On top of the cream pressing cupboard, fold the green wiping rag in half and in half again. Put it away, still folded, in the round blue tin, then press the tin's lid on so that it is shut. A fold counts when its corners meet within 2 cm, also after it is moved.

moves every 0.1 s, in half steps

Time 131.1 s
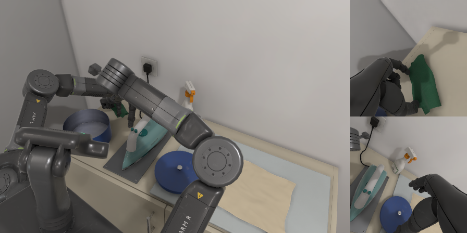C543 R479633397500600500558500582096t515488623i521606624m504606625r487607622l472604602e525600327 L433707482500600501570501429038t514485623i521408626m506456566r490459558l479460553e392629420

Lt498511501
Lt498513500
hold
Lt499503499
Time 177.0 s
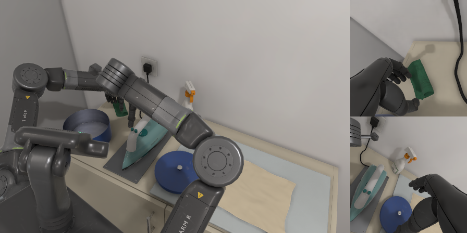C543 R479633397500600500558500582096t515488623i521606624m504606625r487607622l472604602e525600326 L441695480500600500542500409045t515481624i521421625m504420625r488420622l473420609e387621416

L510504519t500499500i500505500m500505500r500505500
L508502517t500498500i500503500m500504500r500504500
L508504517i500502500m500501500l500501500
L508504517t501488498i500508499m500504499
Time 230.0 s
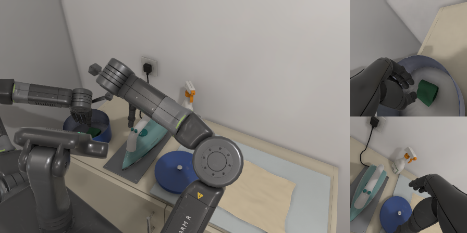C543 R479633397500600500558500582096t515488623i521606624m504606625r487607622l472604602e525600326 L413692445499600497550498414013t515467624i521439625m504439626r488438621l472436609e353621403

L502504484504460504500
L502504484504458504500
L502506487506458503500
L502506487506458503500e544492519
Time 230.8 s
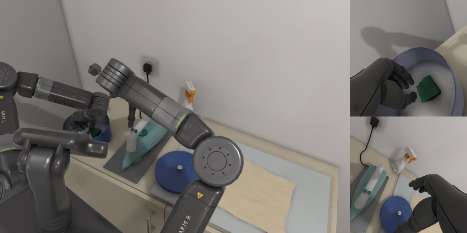C543 R479633397500600500558500582096t515488623i521606624m504606625r487607622l472604602e525600326 L413696441494600502587506451013t515467624i521439625m504439626r488438621l472436609e370616409

L502534490501484501500
L502534493
L499522496
hold
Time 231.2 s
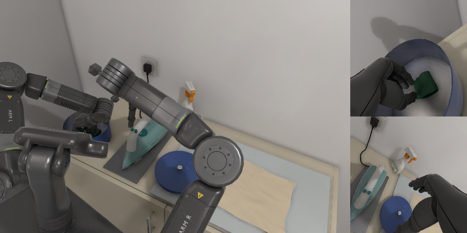C543 R479633397500600500558500582096t515488623i521606624m504606625r487607622l472604602e525600326 L413702440493600502590507458013t515467624i521439625m504439626r488438621l472436609e374618411

L500498497
hold
hold
L504498499501516501500t500496500i500505500m500506500r500504500l500505500
L506498500501530501500
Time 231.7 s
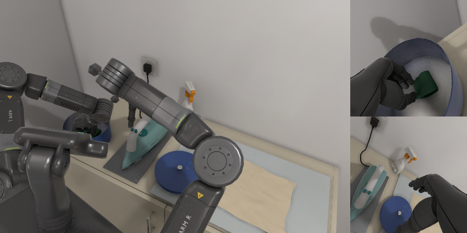C543 R479633397500600500558500582096t515488623i521606624m504606625r487607622l472604602e525600326 L413702440493600503589507455012t515467624i521440625m504440626r488439621l472437609e373618411

L506498497503526503500t500496500i500505500m500506500r500504500l500506500
L506500494t500496500i500505500m500506499r500504500l500506500
L506502494501502501500t500496500i500505500r500504500l500506500
L504506496t500496500i500505500r500504500
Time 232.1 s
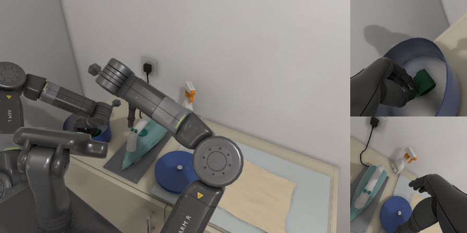C543 R479633397500600500558500582096t515488623i521606624m504606625r487607622l472604602e525600326 L415703439493600504583509445000t515462624i521446626m504448625r488445621l472445609e373617411

L501506496t500495500r500504500
L500510497t500497499i499502499r500503500
L500510497t500495499i499504499m500502500
L500510497t500496498
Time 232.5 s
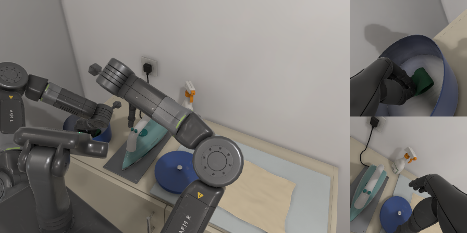C543 R479633397500600500558500582096t515488623i521606624m504606625r487607622l472604602e525600326 L415705439493600504583509445000t515459624i521448626m504449625r488449621l472447609e374618412

L500508497r500505500l500504500
L500506497t501496499m500502500
hold
hold
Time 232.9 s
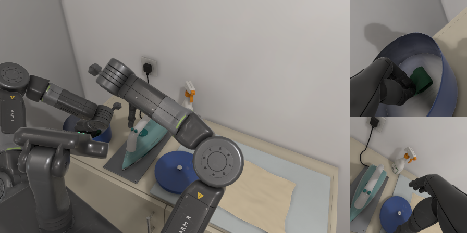C543 R479633397500600500558500582096t515488623i521606624m504606625r487607622l472604602e525600326 L415706439493600505583509445000t515458624i521449626m504450625r488453621l472451609e375618412

L499504499t501496499i500504499l501500500
Lm500502499
Lt501495499
hold
Lt501497499i500503499m500501499r500498500l500499500
L499504499t501502500i500498500m500496500r499493501l499495500
L497504500t501507500i500494500m500494499r499486501l499489501
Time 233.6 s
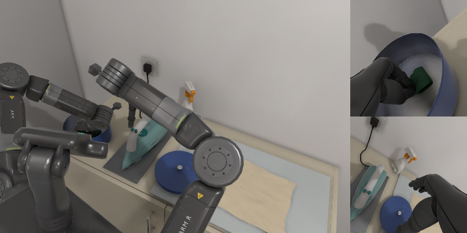C543 R479633397500600500558500582096t515488623i521606624m504606625r487607622l472604602e525600327 L415706439493600505583508445000t514458624i522449626m504450625r488451621l473450609e375619412

L496502501t501509500i500490501m500494499r500490500l500489500
L493502501t501510500i500491500m500491500r500492499l500492500
L493502501t501509501i500490500r500496500l501495499
Lt501508501i500493499
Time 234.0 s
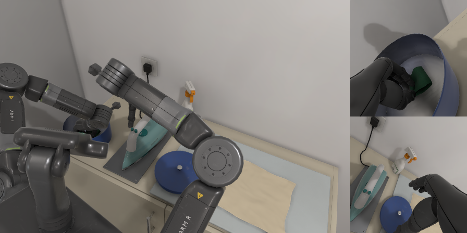C543 R479633397500600500558500582096t515488623i521606624m504606625r487607622l472604602e525600327 L414706440493600505583509445009t514465623i521441626m504440625r487440621l472438609e374619412

L497500500t501507501i499495499
Lt501507501i499500500
Lt501504501i500499500r500502500l500501500
Lt502492498i500505499m500502499r500504500l500504500
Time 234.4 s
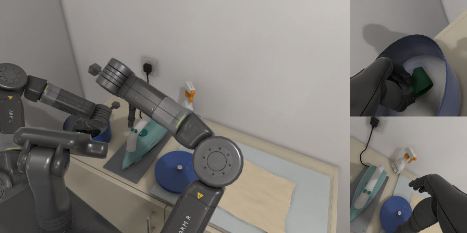C543 R479633397500600500558500582096t515488623i521606624m504606625r487607622l472604602e525600327 L413706440493600504583509445014t514468623i520437625m504439625r487439622l473437609e373619412

Lt503481494i500510497m500505498
Lt504472489i500514495m500507497
Lt502480492i500510497
Lt501491496i500506498m500503499r500501500l500501500
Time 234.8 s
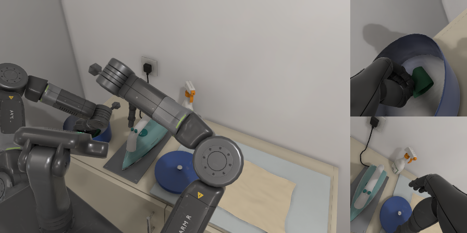C543 R479633397500600500558500582096t515488623i521606624m504606625r487607622l472604602e525600326 L413706440493600504583509445000t516451619i521443623m504445622r487442622l473441609e373619412

Lt499516506i500496502m500494503r500496500l500496500
L500496497t499522506i500490502m500490503r501492500l500492500
L500494497t499523504i500488501m500486502r500489500l500491500
L500490497t499516502i500489501r500491500l500491500
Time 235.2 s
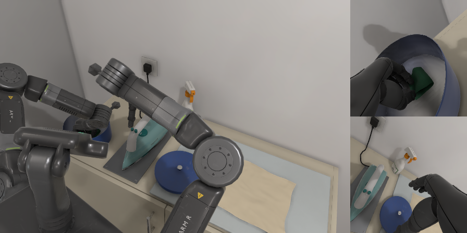C543 R479633397500600500558500582096t515488623i521606624m504606625r487607622l472604602e525600326 L413706440493600505583509445017t515467624i521435625m504436625r488435622l473434609e373619412

L500486497t500512501i500496500
L501482499
L501478499t500501500
L501474499500502500500t500498500
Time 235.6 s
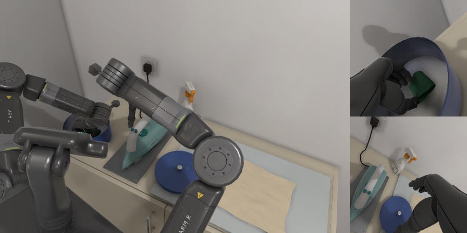C543 R479633397500600500558500582096t515488623i521606624m504606625r487607622l472604602e525600326 L413703440493600504583509445032t515478625i521431625m504430625r487430622l473429609e372618411

L500468500497506497500
L500460500496510493500
L499450501494512491500e452500479
L499450501494512491500
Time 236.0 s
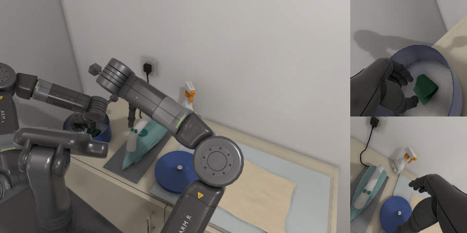C543 R479633397500600500558500582096t515488623i521606624m504606625r487607622l472604602e525600326 L413696441496600502581504441030t515476625i521431625m504430625r487430622l473429609e367616408

L499456501494510494500
L499468501496508496500
hold
hold
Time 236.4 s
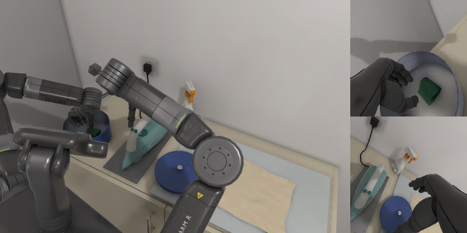C543 R479633397500600500558500582096t515488623i521606624m504606625r487607622l472604602e525600326 L413690441500600499577500436030t515476625i521431625m504430625r487430622l473429609e361616405

hold
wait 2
L500484497
L500466497
L500440497
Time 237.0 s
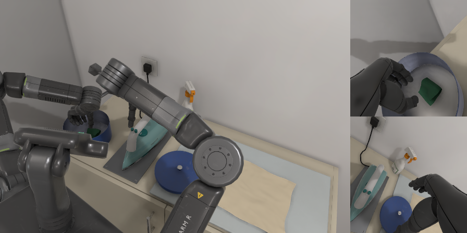C543 R479633397500600500558500582096t515488623i521606624m504606625r487607622l472604602e525600326 L413688441500600499577500436030t515476625i521431625m504430625r487430622l473429609e361616404

L500424497
L501414496
L500416497e501458469
L501432499e503462472
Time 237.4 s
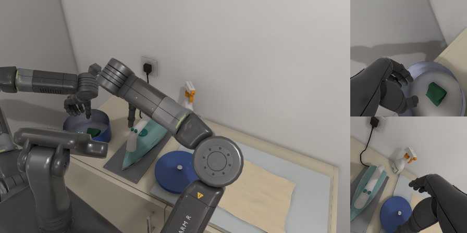C543 R479633397500600500558500582096t515488623i521606624m504606625r487607622l472604602e525600326 L413673441500600499577500436030t515476625i521431625m504430625r487430622l473429609e360610400

L501452499
L500474497
hold
hold
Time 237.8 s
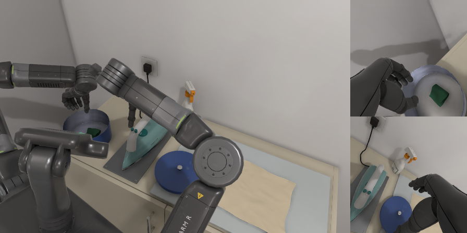C543 R479633397500600500558500582096t515488623i521606624m504606625r487607622l472604602e525600327 L413667441500600499577500436030t515476625i521431625m504430625r487430622l473429609e360607397

hold
hold
R513498487 L500498497501506499500t500503500i500497500m500497500r500497500l500497500
R529500478 L497498497501512499500
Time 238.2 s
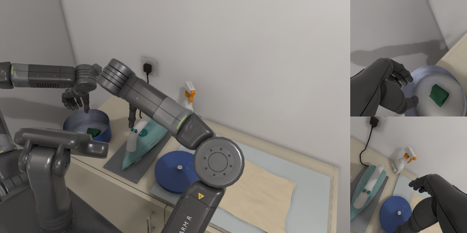C543 R481633396500600500558500582096t515488623i521606624m504606625r487607622l472604602e526600326 L413668441500600500576500435033t515477625i521429625m504429625r487429622l473427609e360607397

R550502463 L492498497500522500500l500497500
R566504450 L489500497501528501500
R579506441 L486500497501536501500
R586506436 L484500498500540500500
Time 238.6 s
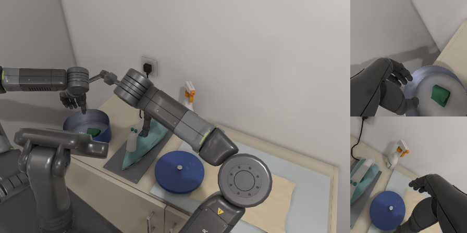C543 R493634387500600500558500582096t515488623i521606624m504606625r487607622l472604602e537602318 L411668441500600500562500421036t515479625i521428625m504427625r487427622l472425609e353611396

R587506435 L483500500500542500500
R587506435 L483500500500542500500
R587506435e561528422 L483500500501540499500
R586506436e555530419 L483500497501540499500
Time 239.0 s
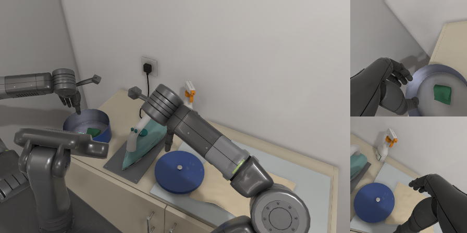C543 R510636376500600500558500582096t515488623i521606624m504606625r487607622l472604602e550608304 L407668442500600500538500408036t515479625i521428625m504427625r487427622l472425609e343621393

R586508436e551534417 L483500497500540500500
R586508436e547540419 L484500498500542500500
R589506436e543542414 L483500500500542500500
R589506436 L484502498500540500500
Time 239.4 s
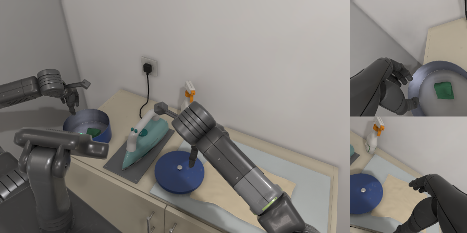C543 R526638364500600500558500582096t515488623i521606624m504606625r487607622l472604602e559615288 L404669442501600500512500401036t515479625i521428625m504427625r487427622l472425609e335638392

R589506436 L484500498501540501500
R587508435 L484502498501542501500
R586508436 L484500498501542501500
R586506436 L483500500500542500500
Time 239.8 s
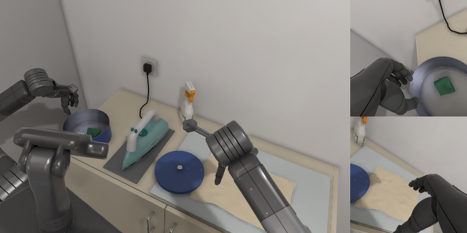C543 R543639352500600500558500582096t515488623i521606624m504606625r487607622l472604602e564624272 L401669442500600500485500401036t515479625i521428625m504427625r487427622l472425609e333659393

R582506441 L483500500500540500500
R575506445e501538435 L483502500500540500500
R559504457e498526449 L484502498500538500500
R542502471 L484500498500536500500
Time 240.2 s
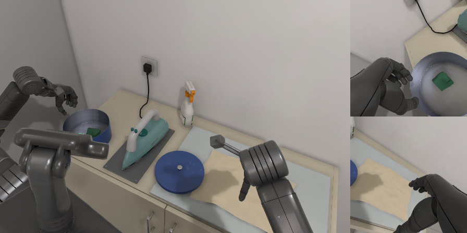C543 R556641343500600500558500582096t515488623i521606624m504606625r487607622l472604602e565632260 L398670442501600500460500408036t515479625i521428625m504427625r487427622l472425609e336673394

R521498485 L489500500501526501500
L492500500500518500500
L497500500500510500500
L499498499
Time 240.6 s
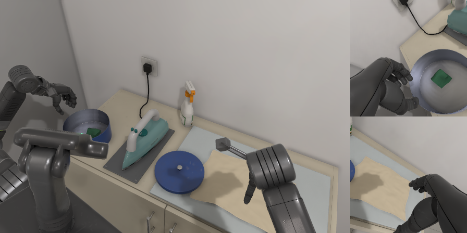C543 R558641342500600500558500582096t515488623i521606624m504606625r487607622l472604602e565633258 L397670442501600500450500414036t515479625i521428625m504427625r487427622l472425609e337677393

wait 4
L500498500
R500498497
hold
hold
hold
Le507506504
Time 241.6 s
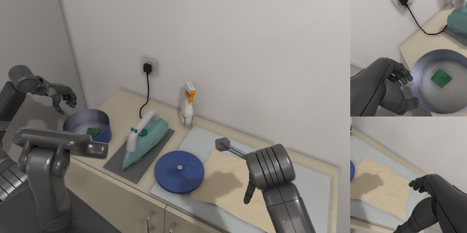C543 R557640342500600500558500582096t515488623i521606624m504606625r487607622l472604602e565633258 L397670442501600500450500414036t515479625i521428625m504427625r487427622l472425609e337677393

Le515514510
L501500499e522520515
L513504502500504500500e514514512
L527510505500510500500e508500509
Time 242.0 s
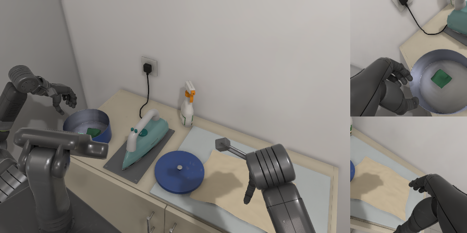C543 R557641342500600500558500582096t515488623i521606624m504606625r487607622l472604602e565633258 L397670442501600500449500414036t515479625i521428625m504427625r487427622l472425609e340680395

L552520511501518501500e503484509
L573528513501524501500e501474513
L593532510501532501500e507464521
L603530503500536500500e519470531
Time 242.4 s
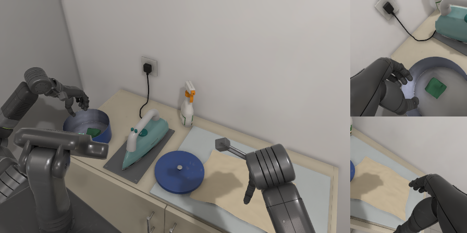C543 R557641341500600500558500582096t515488623i521606624m504606625r487607622l472604602e565634258 L407675444500600500440500420036t515479625i521428625m504427625r487427622l472425609e341676398

L601512481500528500500e529476536
L596494452
L582472426501502499500
L569462411501496499500e563498548
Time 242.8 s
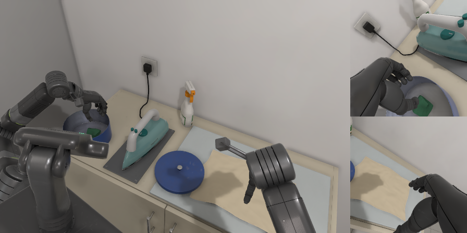C543 R558640342500600500558500582096t515488623i521606624m504606625r487607622l472604602e565633258 L427676438499600500428499430036t515479625i521428625m504427625r487427622l472425609e349673406

L560454403501494499500e557474545
L558452402499494499500e559454546
L558454405499494499500e563436545
L561456405499492499500e576428547
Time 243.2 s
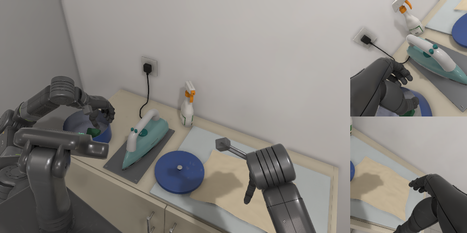C543 R558640342500600500558500582096t515488623i521606624m504606625r487607622l472604602e565633258 L438669422500600500431500428036t515479625i521428625m504427625r487427622l472425609e361666414

L571462412500492500500e590420544
L581468419500494500500e600416537
L593480429500494500500e603414529
L601490441499494499500e606412515
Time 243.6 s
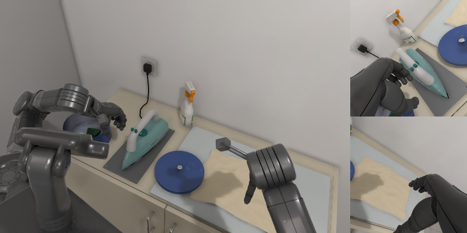C543 R558640342500600500558500582096t515488623i521606624m504606625r487607622l472604602e565633258 L454662404499600501434500424036t515479625i521428625m504427625r487427622l472425609e379651422

L608498448499492499500e603412506
L607500452499492499500e601410492
L608500451e596406482
L607500452500494497500e601418472
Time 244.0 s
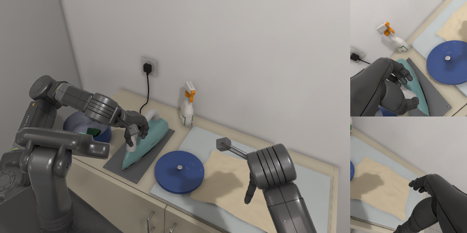C543 R558640342500600500558500582096t515488623i521606624m504606625r487607622l472604602e565633258 L475662395499600500438499421036t515479625i521428625m504427625r487427622l472425609e398633421

L607504455501494499500e607444472
L610506461500492497500e615470469
L606524478e607496472
L600540500499496499500
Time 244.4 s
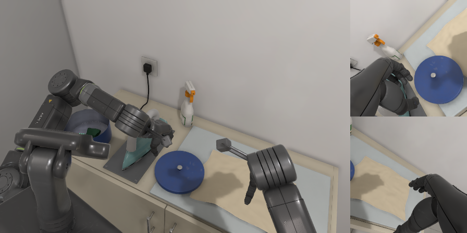C543 R558641341500600500558500582096t515488623i521606624m504606625r487607622l472604602e565633258 L496664387499600500442500419036t515479625i521428625m504427625r487427622l472425609e419625415

L582556524
L564562538
R494496500 L542552538
L526538530
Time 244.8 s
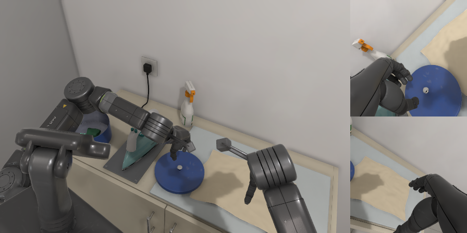C543 R558641342500600500558500582096t515488623i521606624m504606625r487607622l472604602e565633258 L510675393499600500442499418036t515479625i521428625m504427625r487427622l472425609e428632415

L512520519501500499500
hold
hold
hold
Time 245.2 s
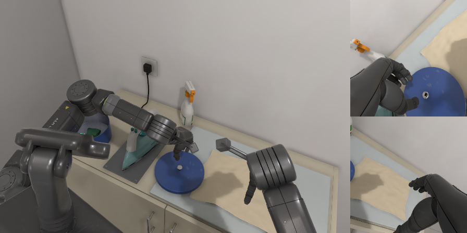C543 R558641341500600500558500582096t515488623i521606624m504606625r487607622l472604602e565633258 L512678395499600500442500418036t515479625i521428625m504427625r487427622l472425609e429634415

hold
hold
L494498500
hold
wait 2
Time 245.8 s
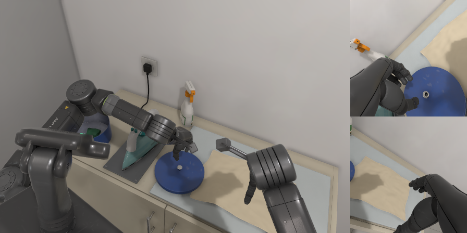C543 R558641341500600500558500582096t515488623i521606624m504606625r487607622l472604602e565633258 L511678395499600500442500418036t515479625i521428625m504427625r487427622l472425609e428634415

L497514500
L499534499
L499560499
L501574499e506536506
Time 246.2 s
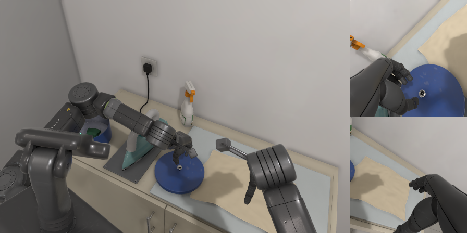C543 R558641341500600500558500582096t515488623i521606624m504606625r487607622l472604602e565633258 L512685395499600500442500418036t515479625i521428625m504427625r487427622l472425609e429637416

L499572499e503532506
L499558499
L499542499
L499534499
